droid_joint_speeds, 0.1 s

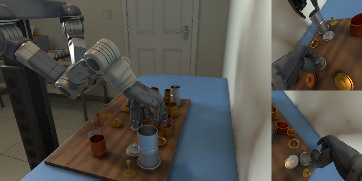R joints -5 59 36 65 -6 -88 -44, 658 -268 152, 1 0 -100, 94 34 1, 46, tips 15 5 125, 15 89 125, 7 43 72, -10 41 63, -22 40 57. L joints -48 42 27 69 -13 -70 -9, 557 -105 52, 0 0 -100, -86 51 0, 4, tips 15 -32 124, 16 -58 126, 6 -43 72, -10 -40 63, -21 -39 57. Torso joints 570. Base. Camera 815 -764 458, -34 87 -36, 94 35 -5

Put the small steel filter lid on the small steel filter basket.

[-0.37, -0.09, -0.12, 0.02, -0.10, 0.15, 0.39, 0.52, 0.000, 0.000, 0.000, 0.000, 0.000, 0.000, 0.000, 0.000, 0.000, 0.000, -0.001, 0.012, 0.000, 0.000, 0.000, 0.21, 0.13, 0.00, 0.22, 0.03, -0.36, -0.18, 1.00, -0.010, -0.003, 0.000, 0.000, 0.000, 0.000, 0.000, 0.000, 0.000, 0.000, -0.004, -0.010, -0.003, -0.010, -0.008, -0.001, 0.000, 0.000, 0.00]
